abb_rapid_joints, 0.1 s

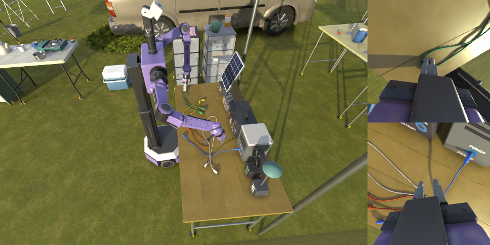R joints 114 94 43 87 -58 -59 -32, 447 -560 90, 32 20 -93, 53 -85 1, 24. L joints 113 22 15 124 -35 -7 -6, 290 140 17, -18 -37 -91, -50 -76 41, 2. Torso joints 820. Base. Camera 116 -1278 1154, 6 66 -75, 99 -15 -4
T_ROB_R: MoveAbsJ [113.9,94.5,43.2,87.2,-57.6,-58.7,-32.0], vmax, fine, tool0;
T_ROB_R: g_MoveTo 24.0;
T_ROB_L: MoveAbsJ [113.1,22.4,14.9,124.3,-34.7,-6.6,-6.0], vmax, fine, tool0;
T_ROB_L: g_MoveTo 1.5;
Set_torso [820.3];
Set_base [0.0,0.0,0.0];

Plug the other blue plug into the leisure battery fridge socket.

T_ROB_R: MoveAbsJ [114.3,105.0,46.6,96.3,-57.7,-71.1,-46.7], vmax, fine, tool0;
T_ROB_L: MoveAbsJ [113.1,22.3,14.9,124.2,-34.7,-6.5,-6.0], vmax, fine, tool0;
T_ROB_L: g_MoveTo 5.8;
Set_base [0.1,0.0,0.0];
